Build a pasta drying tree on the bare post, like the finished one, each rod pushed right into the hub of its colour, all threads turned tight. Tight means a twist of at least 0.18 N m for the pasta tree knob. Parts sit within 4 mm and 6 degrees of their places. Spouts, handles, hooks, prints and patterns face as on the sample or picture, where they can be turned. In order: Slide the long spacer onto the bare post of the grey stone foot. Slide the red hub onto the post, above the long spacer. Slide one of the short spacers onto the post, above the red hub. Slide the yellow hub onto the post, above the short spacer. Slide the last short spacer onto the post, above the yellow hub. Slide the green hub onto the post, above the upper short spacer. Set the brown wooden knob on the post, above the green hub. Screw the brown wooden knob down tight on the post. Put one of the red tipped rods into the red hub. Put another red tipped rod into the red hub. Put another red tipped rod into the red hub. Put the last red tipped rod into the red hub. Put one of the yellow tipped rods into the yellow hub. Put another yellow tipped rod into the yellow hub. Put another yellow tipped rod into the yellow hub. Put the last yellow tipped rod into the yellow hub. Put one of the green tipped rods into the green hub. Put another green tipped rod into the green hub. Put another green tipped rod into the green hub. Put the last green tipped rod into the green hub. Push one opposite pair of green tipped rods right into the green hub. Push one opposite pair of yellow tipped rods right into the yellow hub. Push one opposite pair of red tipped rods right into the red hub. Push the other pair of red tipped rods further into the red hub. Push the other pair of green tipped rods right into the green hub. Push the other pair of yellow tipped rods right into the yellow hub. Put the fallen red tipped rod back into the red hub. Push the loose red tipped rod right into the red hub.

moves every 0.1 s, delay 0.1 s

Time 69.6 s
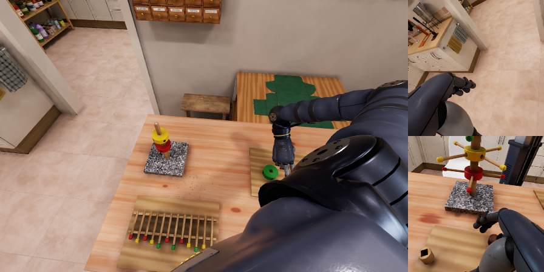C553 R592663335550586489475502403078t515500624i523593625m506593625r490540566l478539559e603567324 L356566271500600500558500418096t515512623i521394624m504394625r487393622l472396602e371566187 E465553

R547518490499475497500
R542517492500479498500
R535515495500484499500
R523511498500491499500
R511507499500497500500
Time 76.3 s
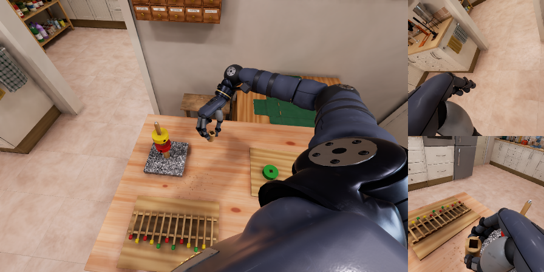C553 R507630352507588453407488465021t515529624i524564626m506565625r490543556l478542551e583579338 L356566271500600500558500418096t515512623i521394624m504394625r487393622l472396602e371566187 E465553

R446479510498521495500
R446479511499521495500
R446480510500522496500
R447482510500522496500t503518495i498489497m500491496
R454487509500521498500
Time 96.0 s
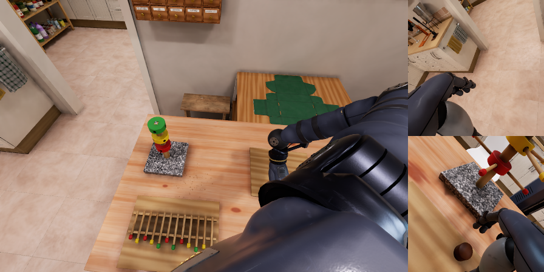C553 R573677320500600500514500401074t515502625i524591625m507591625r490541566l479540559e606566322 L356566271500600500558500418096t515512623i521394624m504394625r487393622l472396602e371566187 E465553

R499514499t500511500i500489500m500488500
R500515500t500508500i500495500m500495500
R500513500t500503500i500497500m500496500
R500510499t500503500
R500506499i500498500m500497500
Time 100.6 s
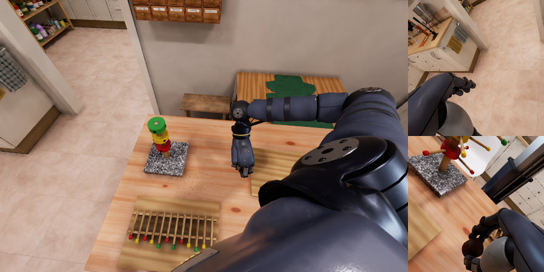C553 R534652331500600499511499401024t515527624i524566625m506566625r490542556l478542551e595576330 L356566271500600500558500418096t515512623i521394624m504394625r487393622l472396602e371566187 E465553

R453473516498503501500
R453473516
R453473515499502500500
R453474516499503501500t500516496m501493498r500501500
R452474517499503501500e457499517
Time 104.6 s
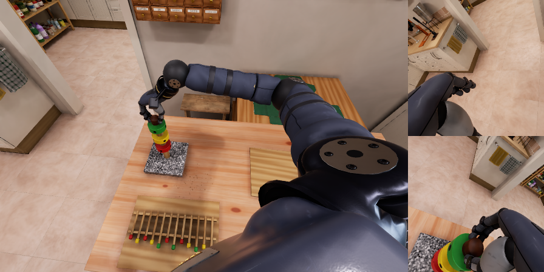C553 R456620362499600497410501543023t516528624i524566625m506566625r490543556l478542551e558580347 L356566271500600500558500418096t515512623i521394624m504394625r487393622l472396602e371566187 E465553

R501502500501549500500
R500502500501549500500
R500502500500549500500
R501502500500546499500
R500502500500541499500e460508494
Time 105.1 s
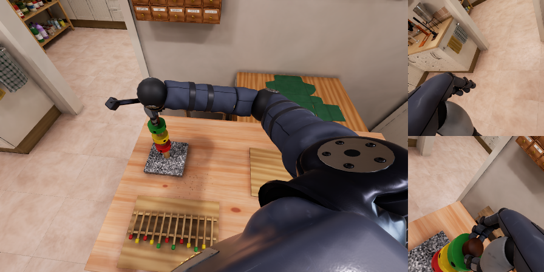C553 R455620362496600499478500598023t516528624i524566625m506566625r490543556l478542551e544588345 L356566271500600500558500418096t515512623i521394624m504394625r487393622l472396602e371566187 E465553

R501502500500529499500
R501502500501513499500
hold
hold
Rt502527490i498485495
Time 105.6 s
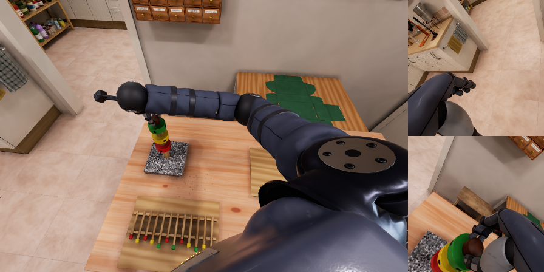C553 R455620362497600501512499599023t516528624i524566625m506566625r490543556l478542551e532590343 L356566271500600500558500418096t515512623i521394624m504394625r487393622l472396602e371566187 E465553

Rt501513496i499493498m500493497
R501501500t500499500i500501500m500500501
R501499500499500498500t500498500i500502500m500502500
R502498501499497497500t500498500i500503500m500503500
R501500501500485497500t500497500i500503500m500504499
R501501500500470499500t499495500i500505500m500504500r500499502l500499502
R502501500500459500500t499495500i500503500r500498504l500499503
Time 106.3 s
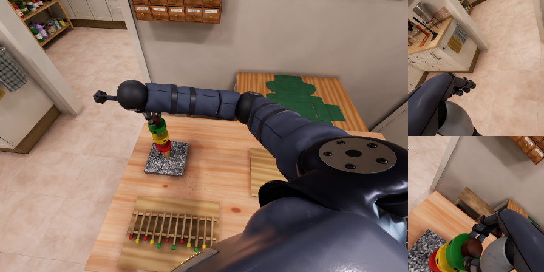C553 R456620362500600500502500600030t516524624i524569625m506570625r490543556l478542551e534589344 L356566271500600500558500418096t515512623i521394624m504394625r487393622l472396602e372566187 E465553

R502501501499454501500t499497500r500498507l501497504e543487506
R500500501499451501500t499500500m500501500l501499505
R499499500500451501500t500501500i499501500
R499499500500452501500r500500502l500500503
R500499500499453501500r500500502
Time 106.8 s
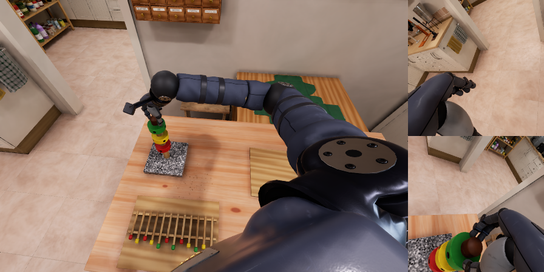C553 R456620362501600500432501574037t515520624i524572625m506573625r490541563l479539556e553583346 L356566271500600500558500418096t515512623i521394624m504394625r487393622l472396602e371566187 E465553

R500499501499454501500l500500502e507484505
R499499501500455501500
R499499501500455501500r500499501
R499499500499454501500
R499499500499452501500
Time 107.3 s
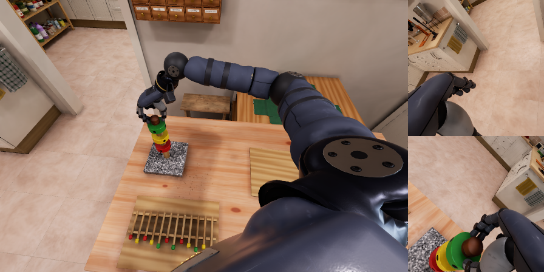C553 R456620362501600500401501487037t515521624i523573625m506573625r490541566l478539559e555577349 L356566271500600500558500418096t515512623i521394624m504394625r487393622l472396602e371566187 E465553

R499500500500451501500
R499500500500451500500
R499500499500451500500e451486501
R499499499501451500500
R500499500501451500500
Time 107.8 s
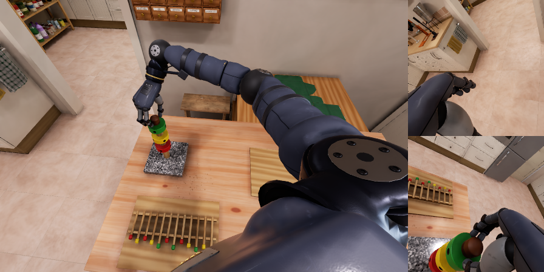C553 R455620362500600499450499413037t515521624i523573625m506573625r490540566l478540559e533575350 L356566271500600500558500418096t515512623i521394624m504394625r487393622l472396602e371566187 E465553

R500500499500454500500
R500500499501459500500e461485491
R500500500501472499500
R501500501501488499500
hold
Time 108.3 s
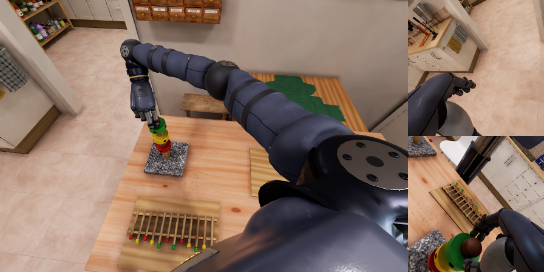C553 R455620362500600500522500402037t515521624i523573625m506573625r490540566l478540559e511568346 L356566271500600500558500418096t515512623i521394624m504394625r487393622l472396602e372566187 E465553

hold
hold
hold
Rt500505500i500496500m500495500
R500500499500503500500t500512500i500489500m500488500
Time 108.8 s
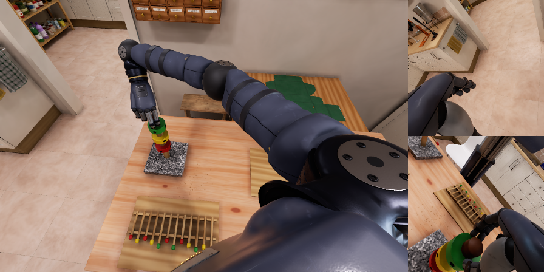C553 R455620362500600500527500404037t515521624i523573625m506573625r490540566l478540559e510568346 L356566271500600500558500418096t515512623i521394624m504394625r487393622l472396602e371566187 E465553

R500501499500517501500i500489500e516502507
R501501500500532501500t500503499i500500499m500500499
R502501501500544500500t502514496i499496498m500498497r500501498l501500498
R501501501499550500500t504526491i498491496m500492495r500500497
R501500500499552501500t505529489i498487496m499488495r500500497l501500497e557512506
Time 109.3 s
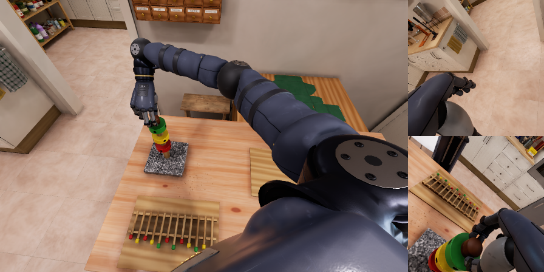C553 R455620362500600501485501401026t513526624i524568625m506567625r490540566l478540559e523570349 L356566271500600500558500418096t515512623i521394624m504394625r487393622l472396602e371566187 E465553

R501500499500553501500t505529489i498485496m499486495r500500497
R501500499500554500500i498484496r500500497l500500498
R500500499499553500500r500500497l500500498
R500500499500548501500t506528489r500500497l500501498e537495498
R500500499500544501500
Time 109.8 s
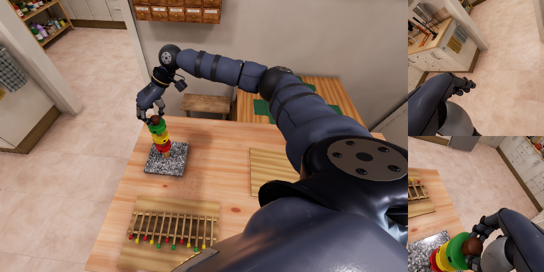C553 R455620362501600500413501450023t514529624i524567625m505566624r490540561l479540556e550574350 L356566271500600500558500418096t515512623i521394624m504394625r487393622l472396602e371566187 E465553

R500500498500543501500r500501497l500501498e518500497
R500500498500542500500
R500501498500542500500
R499501498500545500500r500501499l500501498
R499501498500547500500
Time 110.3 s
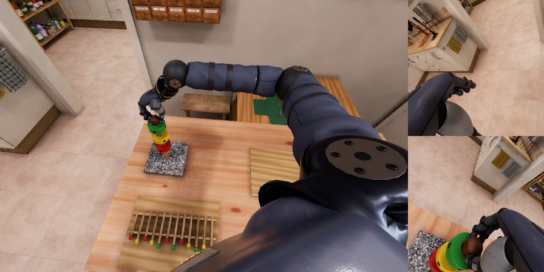C553 R456620362500600500408500538023t514528624i524567625m505565624r490541557l478541552e558574349 L356566271500600500558500418096t515512623i521394624m504394625r487393622l472396602e371566187 E465553

R499501499500549500500
R499501499500552499500i498484495r500501499
R498501499501553499500
R498501500501553499500e449511494
R499500500500549499500
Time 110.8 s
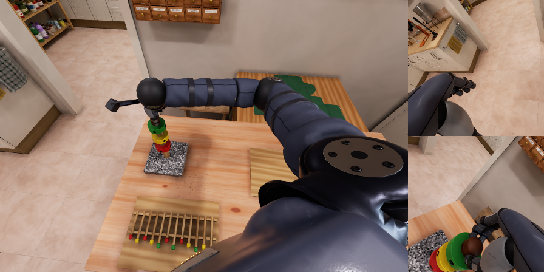C553 R456620362499600500477500597023t514528624i524567625m505565624r490542556l478542551e542582348 L356566271500600500558500418096t515512623i521394624m504394625r487393622l472396602e371566187 E465553

R498501500500542499500e460493497
R499501500500527499500e475482503
hold
hold
hold
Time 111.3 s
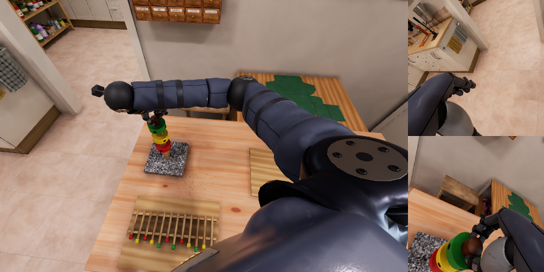C553 R456620362499600501537500593023t514528624i524567625m505565624r490542556l478542551e526579348 L356566271500600500558500418096t515512623i521394624m504394625r487393622l472396602e371566187 E465553

R499500501t504518495i498490498m500493498
R499499501t500503500i500498500m500499500e499493502
Rt500499500i500501500m500501500e499490503
R499499501500498500500t500498500i500502500m500502500e501489504
R499500501500484500500t500497499i500504499m500504499e512482508
